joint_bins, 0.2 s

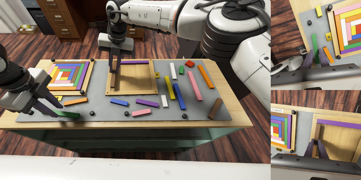R joints 96 -12 -109 44 -63 72 47, 541 117 59, -1 20 -98, 6 -98 -20, 19. L joints 70 78 -73 132 86 -90 -43, 326 314 49, 0 0 -100, 100 -9 0, 27. Torso joints 303. Base. Head 2 55. Camera 142 2 462, 58 2 -82, 3 -100 0

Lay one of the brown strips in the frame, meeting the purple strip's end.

127 127 128 127 128 128 128 0 128 128 128 128 128 128 128 53 128 128 128 128 128 128
